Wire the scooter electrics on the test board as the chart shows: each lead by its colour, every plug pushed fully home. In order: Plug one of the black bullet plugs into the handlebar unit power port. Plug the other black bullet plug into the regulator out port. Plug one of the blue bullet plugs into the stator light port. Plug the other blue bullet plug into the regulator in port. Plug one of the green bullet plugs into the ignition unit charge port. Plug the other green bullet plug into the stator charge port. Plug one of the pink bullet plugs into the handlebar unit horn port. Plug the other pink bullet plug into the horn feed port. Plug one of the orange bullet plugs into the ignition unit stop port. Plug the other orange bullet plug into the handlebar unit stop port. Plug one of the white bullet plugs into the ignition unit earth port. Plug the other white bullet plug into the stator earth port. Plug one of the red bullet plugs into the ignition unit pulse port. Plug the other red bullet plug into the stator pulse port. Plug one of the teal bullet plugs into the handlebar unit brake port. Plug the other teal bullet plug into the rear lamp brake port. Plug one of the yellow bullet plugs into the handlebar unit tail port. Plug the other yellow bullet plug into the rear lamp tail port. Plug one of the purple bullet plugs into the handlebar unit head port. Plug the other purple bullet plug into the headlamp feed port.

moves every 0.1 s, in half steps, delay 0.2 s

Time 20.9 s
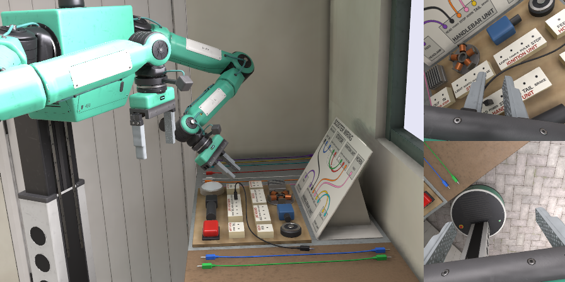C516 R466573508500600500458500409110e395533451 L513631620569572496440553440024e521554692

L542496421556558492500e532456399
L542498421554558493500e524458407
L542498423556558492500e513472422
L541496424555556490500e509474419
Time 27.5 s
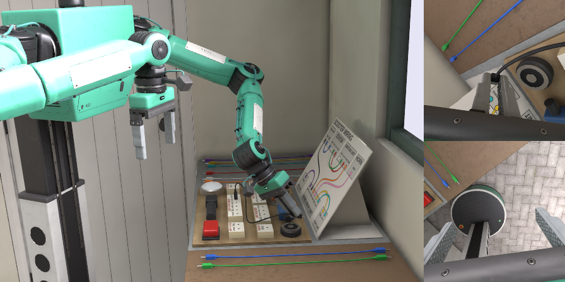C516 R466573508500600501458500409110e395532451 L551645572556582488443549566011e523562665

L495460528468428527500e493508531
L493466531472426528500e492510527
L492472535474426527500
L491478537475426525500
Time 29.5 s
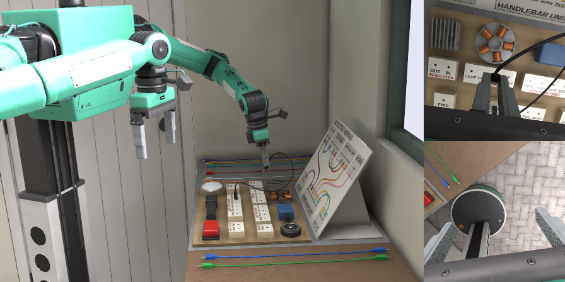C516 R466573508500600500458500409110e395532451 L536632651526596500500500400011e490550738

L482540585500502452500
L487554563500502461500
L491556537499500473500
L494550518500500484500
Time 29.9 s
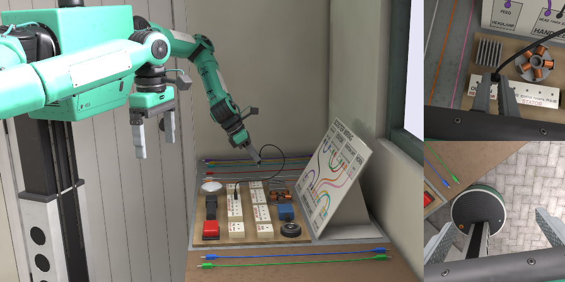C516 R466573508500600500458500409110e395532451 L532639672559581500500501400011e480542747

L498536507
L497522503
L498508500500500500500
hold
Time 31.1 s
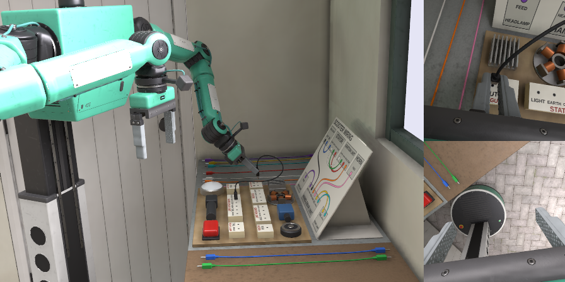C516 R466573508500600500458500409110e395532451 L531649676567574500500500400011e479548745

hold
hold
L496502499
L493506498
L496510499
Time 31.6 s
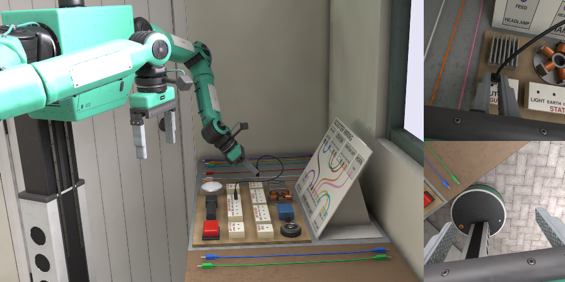C516 R466573508500600500458500409110e395532451 L531650676567574500500500400011e479549745

L498510500
L498508500
L498508500
L498510500
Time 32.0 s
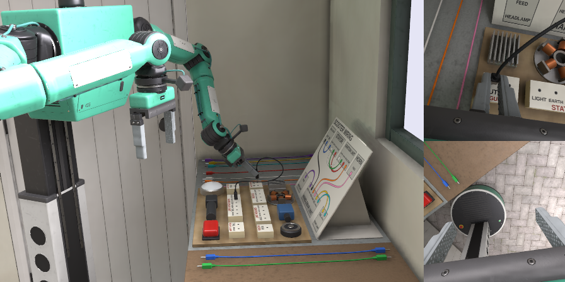C516 R466573508500600500458500409110e395532451 L530652676567574500500500400011e479551745

L498510500
L498510500
L500512500
L500514500e508508492
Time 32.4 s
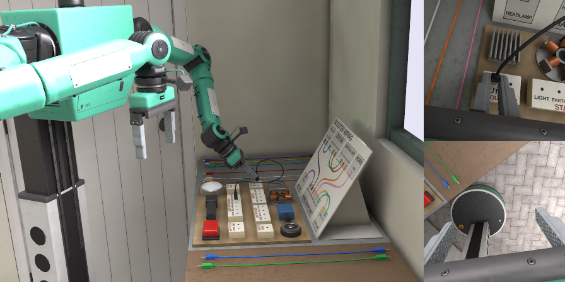C516 R466573508500600500458500409110e395532451 L530654676567574500500500400011e479552744

L500516500e508508492
L500500500500500500500e500502500
hold
hold
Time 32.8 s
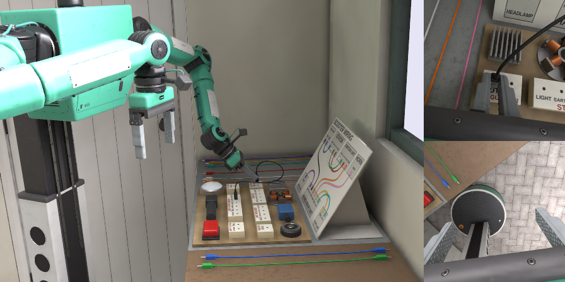C516 R466573508500600500458500409110e395533451 L530655676568574501500501400011e479553744

hold
L498494500500500498500
hold
hold
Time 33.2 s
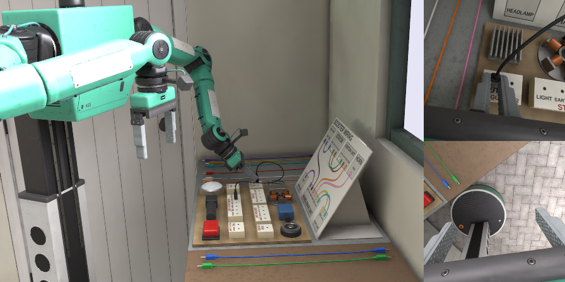C516 R466573508500600500458500409110e395533451 L530655676567574500500501400011e479553744

hold
L498492500
hold
L498490500500500498500
hold
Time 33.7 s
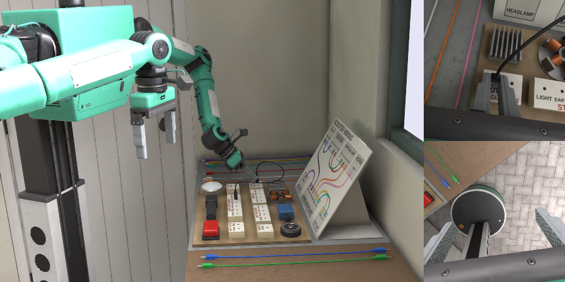C516 R466573508500600500458500409110e395533451 L530655676566575500500500400011e479553744

hold
hold
L498496499
L498500499501500496500
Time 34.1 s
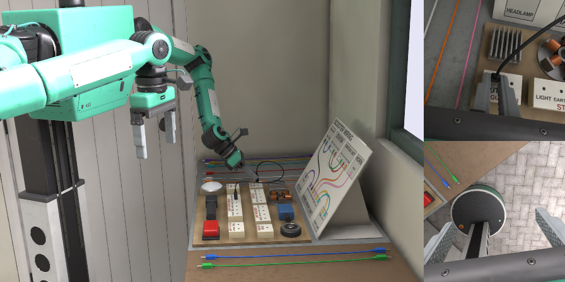C516 R466573508500600500458500409110e395532451 L530655676566575500500500400011e479552744

L498506499
L498510500
L498516500
L498520500
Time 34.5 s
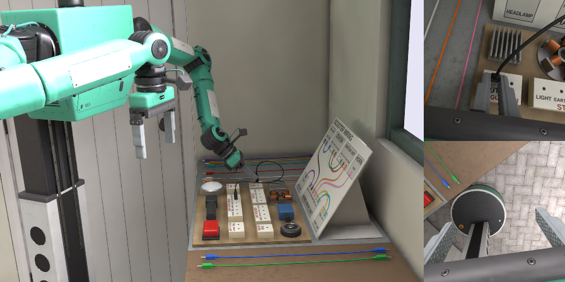C516 R466573508500600500458500409110e395532451 L530655676568573500500500400011e479553744

L498522500
L498524500
L498528500
L500500502500500500500
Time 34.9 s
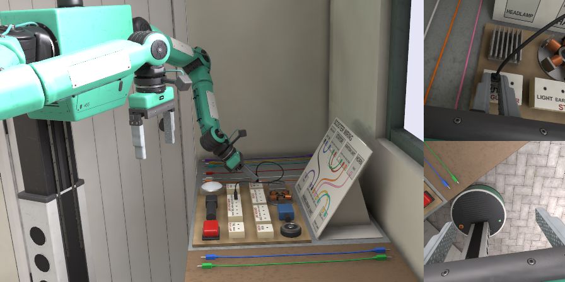C516 R466573508500600500458500409110e395533451 L530656676569572500500501400011e479554743

L498500500499500504500
hold
hold
hold
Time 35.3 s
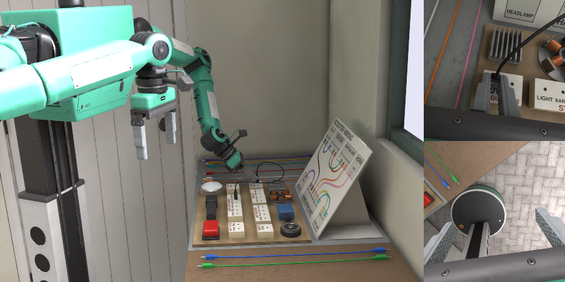C516 R467573508500600500458500409110e395533451 L530656676568573500500500400011e479554744

hold
L498500499500500502500
L498498499
hold
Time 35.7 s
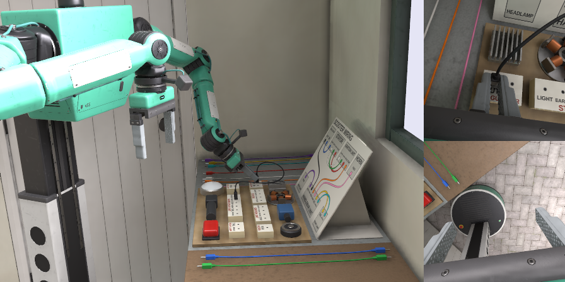C516 R466573508500600500458500409110e395533451 L530656676568573500500500400011e479554744

hold
hold
L496498499500500500514
L496498499500500500507
hold
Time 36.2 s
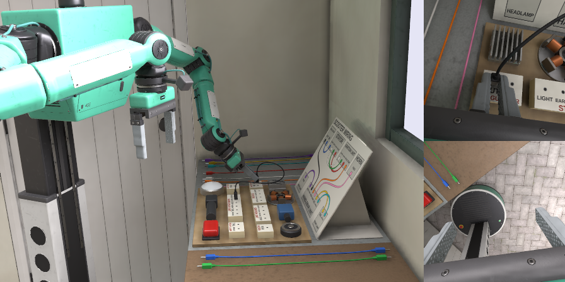C516 R466573508500600500458500409110e395533451 L530656676568574501500501400012e479554744

hold
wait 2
L496494501
L492486500
L484476500
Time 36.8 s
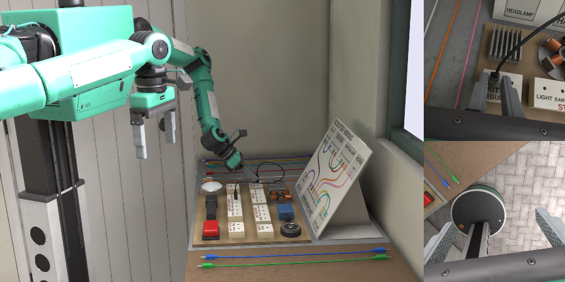C516 R466573508500600500458500409110e395533451 L530656675568574500500501400018e479554744

L477462498
L473446490500500506500
L470428481499500513500
L474412470501500518506
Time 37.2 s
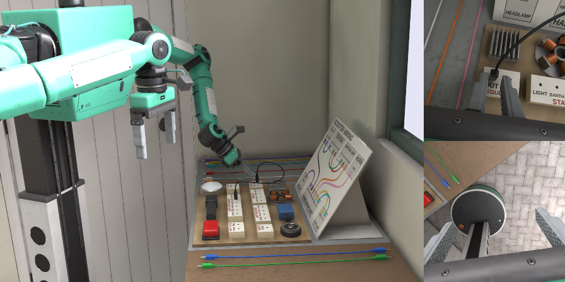C516 R466573508500600500458500409110e395533451 L526650675567574500500501400018e479548746

L479400458501500527500
L484396446500500533500
L486402436499500535500
L485420423499500537500
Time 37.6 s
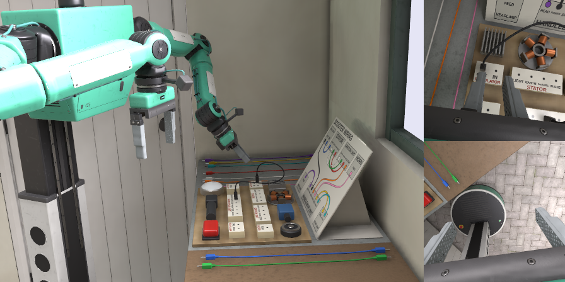C516 R466573508500600500458500409110e395533451 L522630668554584501500501400024e481538748

L481442410499500537500e551560450
L479466394499500537500
L478484382501500537500
L474494374501500537500
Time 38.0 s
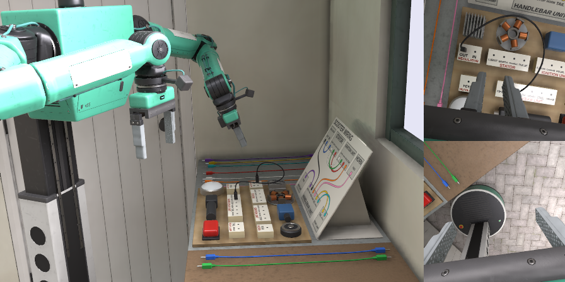C516 R466573508500600500458500409110e395532451 L519615650530596500500500400024e490548738

L474498372499500537500
L474498374499500537500
L473498375499500535500e551556367
L473498375499500535500
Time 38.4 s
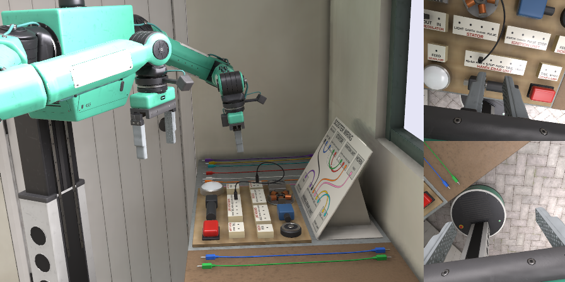C516 R466573508500600500458500409110e395532451 L514614623502600500500500400024e504569712

L475500376499500535500e542522372
L475506378499500535500e535512376
L477514384499500535500e519518380
L478532396499500537500
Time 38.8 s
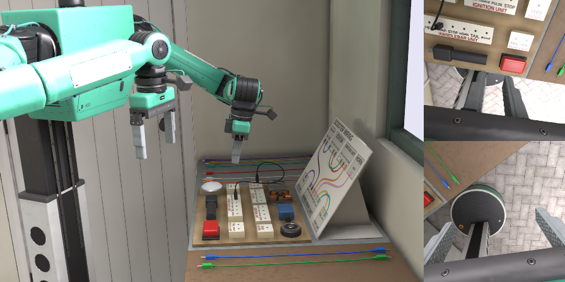C516 R466573508500600500458500409110e395532451 L509614596475597500500500400024e513575684

L481554408499500535500
L484576420499500535500
L486594427499500535500
L486604436498498533500
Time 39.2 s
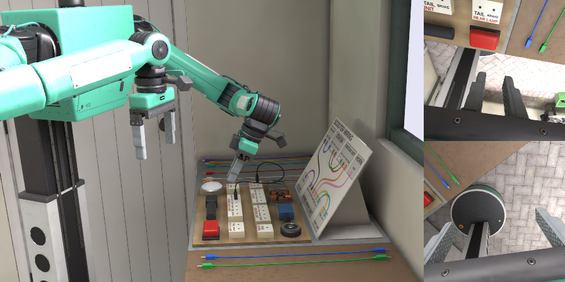C516 R466573508500600500458500409110e395532451 L505621576452588501499500400024e512580666

L483606442498498532500
L480596453499500527500
L480580468499500519500
L481560482499498511500
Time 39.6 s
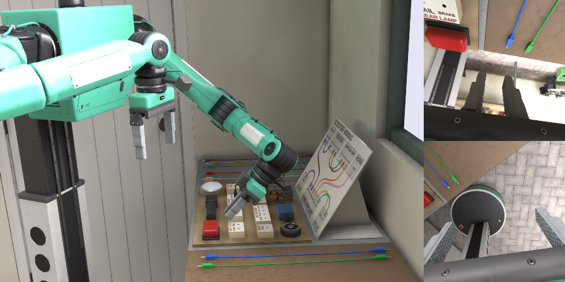C516 R466573508500600500458500409110e395532451 L502642560431572500500500400024e505587645

L484538496
L490520502
hold
hold
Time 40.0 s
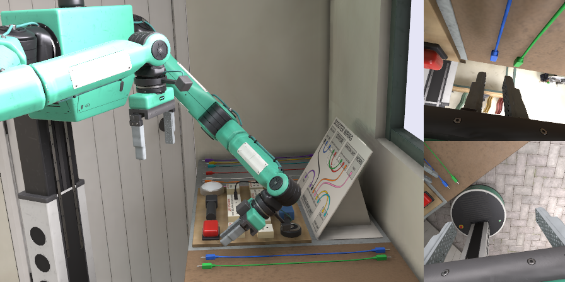C516 R466573508500600500458500409110e395532451 L498655555423564500500500400024e498590633

L499498502500500500500
hold
hold
hold
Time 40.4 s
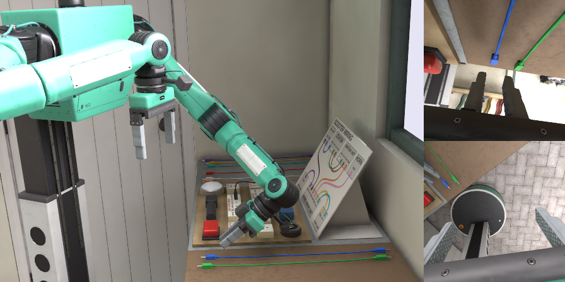C516 R466573508500600500458500409110e395532451 L497656555424564500500500400024e498590633

hold
L500498506
hold
hold
hold
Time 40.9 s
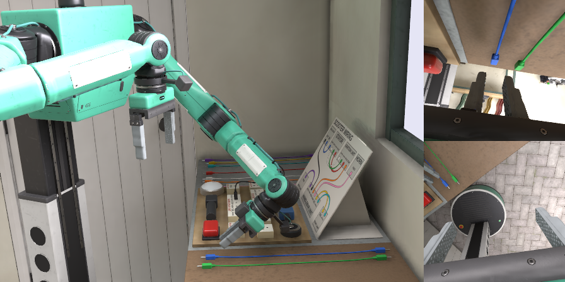C516 R466573508500600500458500409110e395532451 L497656555424564500500500400024e498590634

L484510504
L470522503
L462532503
L462536503
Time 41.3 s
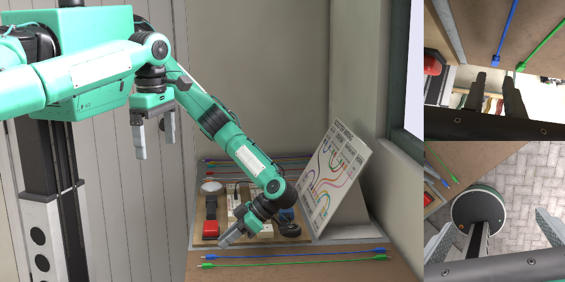C516 R466573508500600500458500409110e395532451 L494658555423564500500500400024e497591634

L472530503
L486518501
L497510503
L499506504
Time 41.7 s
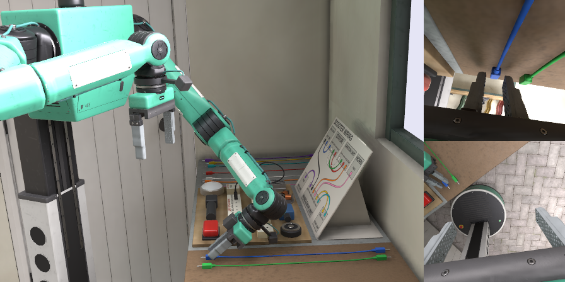C516 R466573508500600500458500409110e395532451 L489665555423564500500500400024e493594633

L499504504
L499504502
hold
hold
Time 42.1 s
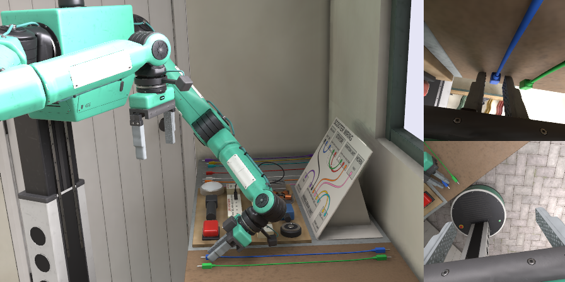C516 R466573508500600500458500409110e395532451 L489666555423564500500500400024e493594633

L499502502500500500476
hold
hold
L497504503500500498500
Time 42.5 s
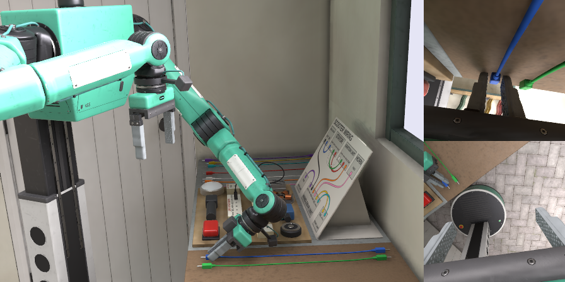C516 R466573508500600500458500409110e395532451 L489666555423564500500500400012e493594632

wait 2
L500494502
L501484504
L500462506e518492522
L495442514
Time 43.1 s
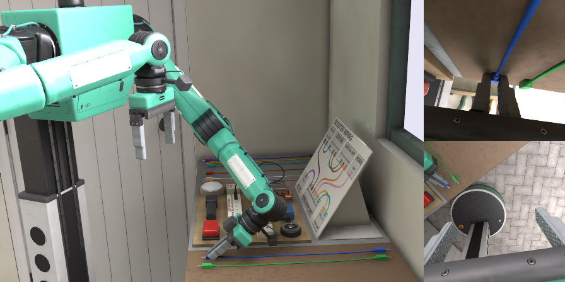C516 R466573507500600501458500409110e395532451 L489665555424565500500500400011e493594633

L485418520
L472404528
L463394534
L458388537
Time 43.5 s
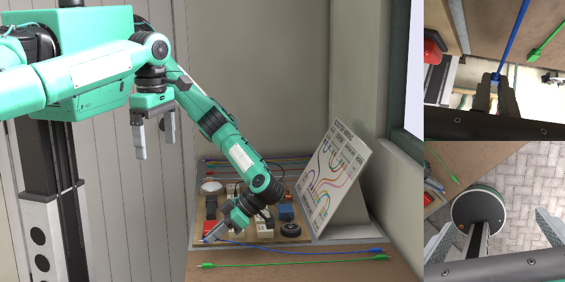C516 R466573508500600500458500409110e395532451 L486649559424565500500500400011e498594645

L454386538
L452388539500500500500e516488546
L452388539501500496500e520482540
L459390541500500492500e540460537
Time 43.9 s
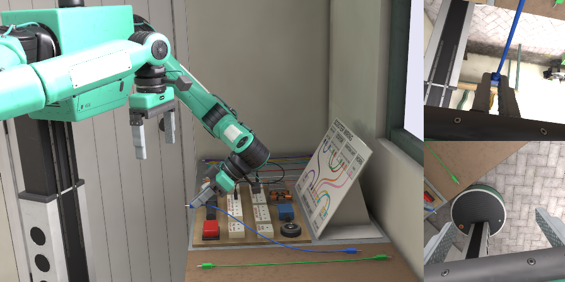C516 R466573508500600501458500409110e395532451 L478628566424565499500500400011e500594655

L475408548499500482500e547450540
L496428557499500473500
L524456570499500465500
L549482580500500459500
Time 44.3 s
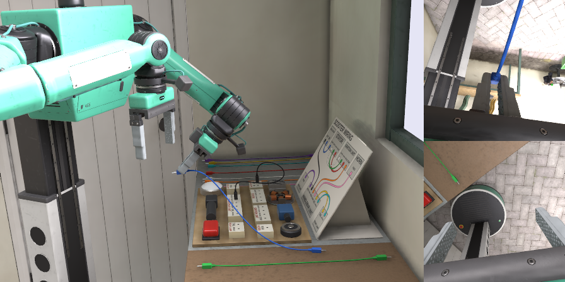C516 R466573508500600501458500409110e395532451 L471606576434575499501499400011e509584668

L568502588501500456500
L579512593501502454500
L584518594501502454500
L584518594501500454500
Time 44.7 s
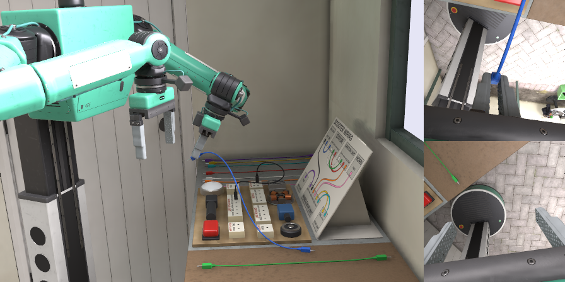C516 R466573508500600501458500409110e395532451 L485605595461592499500499400011e512575686

L584518594501500454500
L582516595501500454500
L582516595501500454500
L581520593501500454500
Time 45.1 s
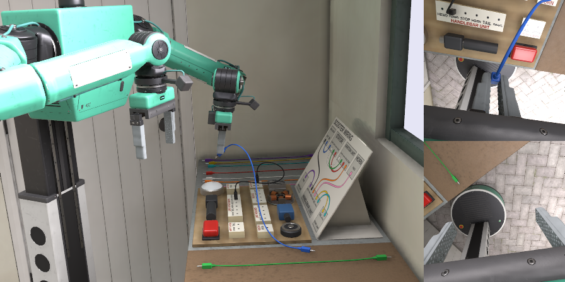C516 R466573508500600500458500409110e395532451 L501609612490600499499499400011e511567702

L578530588501500454500
L570542579499500455500
L561560569499500455500
L552578559501498454500
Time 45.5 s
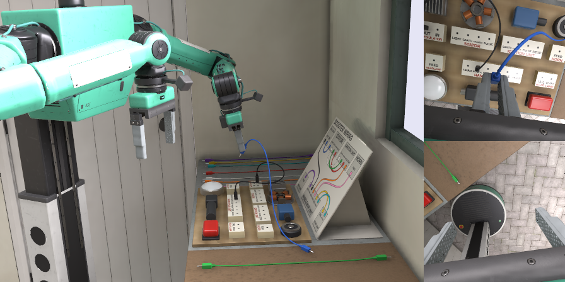C516 R466573508500600500458500409110e395532451 L520616633527596499499499400011e499556726

L539592550499498457500
L530598544498500459500
L519590543500502467500
L508578541500500477500
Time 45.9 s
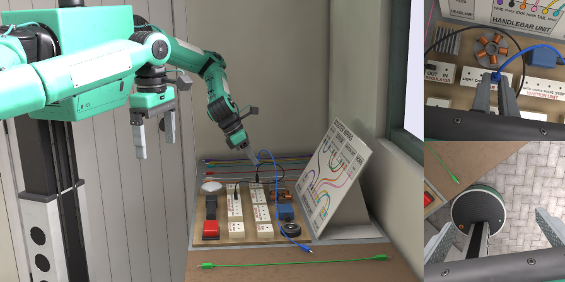C516 R466573508500600500458500409110e395532451 L530635645556583499499500400011e491559733

L498558540499500488500
L492540535499500494500
L490524527
L492514517
